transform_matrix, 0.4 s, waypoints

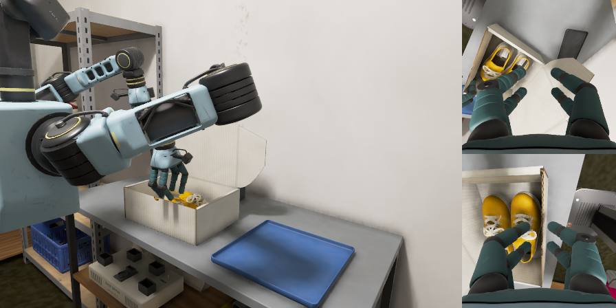R 363 -112 141, 17 2 -99, -98 -11 -17, 26, tips 19 -21 131, 19 21 131, -19 21 131, -19 -21 131. L 454 128 300, 26 2 -96, 69 69 20, 37, tips 19 25 132, 19 -28 131, -19 -28 132, -19 29 132. Base. Camera -147 -751 426, 75 62 -21, 64 -76 3
right matrix: 0.116 -0.978 0.171 0.363 -0.993 -0.115 0.019 -0.112 0.001 -0.172 -0.985 0.141; gripper: 0.026; thumb: 0.019 -0.021 0.131; index: 0.019 0.021 0.131; middle: -0.019 0.021 0.131; ring: -0.019 -0.021 0.131
left matrix: -0.673 0.690 0.265 0.454 0.719 0.695 0.016 0.128 -0.173 0.201 -0.964 0.300; gripper: 0.037; thumb: 0.019 0.025 0.132; index: 0.019 -0.028 0.131; middle: -0.019 -0.028 0.132; ring: -0.019 0.029 0.132
base: 0.000 0.000 0.000

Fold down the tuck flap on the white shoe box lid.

right matrix: 0.116 -0.978 0.171 0.363 -0.993 -0.114 0.021 -0.112 -0.001 -0.172 -0.985 0.141
left matrix: -0.252 0.950 0.184 0.524 0.967 0.253 0.019 0.158 -0.029 0.182 -0.983 0.344; gripper: 0.020; thumb: 0.019 0.017 0.129; index: 0.019 -0.016 0.129; middle: -0.019 -0.017 0.129; ring: -0.019 0.017 0.130
